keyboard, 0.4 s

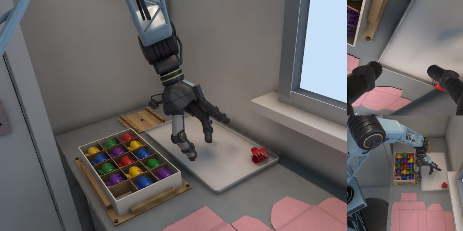R 34 437 683, 31 92 -23, 52 4 85, 69, tips 0 -47 176, 30 124 157, 0 45 178, -30 121 161. Base. Camera 527, -4 46 89, 100 8 0

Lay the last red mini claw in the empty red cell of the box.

> d96 f5 w6 k2 q43 l4 ring 0 -1 1
